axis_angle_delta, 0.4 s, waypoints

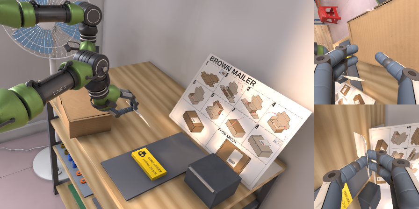R 522 -252 906, 78 -30 -55, 50 -22 83, 0, tips 0 -5 144, 12 7 146, -12 7 146. L 528 -36 917, -55 -47 -69, 52 45 -72, 30, tips 0 24 145, 12 -23 146, -12 -23 146. Base. Camera -100 -666 1433, 74 38 -56, 54 -83 15

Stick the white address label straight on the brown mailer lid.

right position: -3.4 13.3 2.3; rotation: -0.61 -0.54 -0.58 8.5; gripper: 0.0; thumb: 0.0 0.9 -0.4; index: 0.0 -1.2 -0.6; middle: 0.0 -1.2 -0.6
left gripper: 3.0; thumb: 0.0 0.0 0.0; middle: 0.0 0.0 0.0
base: 0.0 0.0 0.0
